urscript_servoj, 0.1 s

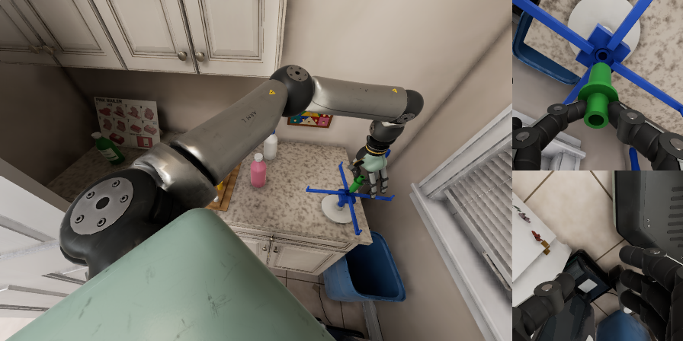R joints 12 29 -122 49 5 -17 26, 60 -327 558, -1 0 -100, 0 100 0, 40, tips 0 -30 145, 23 28 146, 0 28 146, -23 28 146. L joints 100 9 -111 60 -69 15 31, 689 62 1158, 14 -9 -99, 39 92 -3, 12, tips 0 15 144, 23 -79 145, 0 -15 146, -23 -78 145. Torso joints 939. Base. Head 45 48. Camera 111 54 1664, 47 47 -74, 70 -71 0
servoj([0.2046, 0.5142, -2.1347, 0.8479, 0.0788, -0.3013, 0.4609]) # right
rq_move(175) # right
set_thumb([0.000, -0.030, 0.145]) # right
set_index([0.023, 0.028, 0.146]) # right
set_middle([0.000, 0.028, 0.146]) # right
set_ring([-0.023, 0.028, 0.146]) # right
servoj([1.7511, 0.1606, -1.9301, 1.0474, -1.2003, 0.2578, 0.5335]) # left
rq_move(230) # left
set_thumb([0.000, 0.015, 0.144]) # left
set_index([0.023, -0.079, 0.145]) # left
set_middle([0.000, -0.015, 0.146]) # left
set_ring([-0.023, -0.078, 0.145]) # left
set_torso([0.939])
set_base([0.000, 0.000, 0.0000])
set_head([0.7798, 0.8382])

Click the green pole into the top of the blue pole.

rq_move(174) # right
servoj([1.7453, 0.1684, -1.9260, 1.0538, -1.1999, 0.2571, 0.5412]) # left
rq_move(255) # left
set_thumb([0.000, -0.010, 0.131]) # left
set_index([0.023, -0.080, 0.145]) # left
set_middle([0.000, 0.022, 0.123]) # left
set_base([0.000, 0.000, -0.0002])
set_head([0.7783, 0.8381])
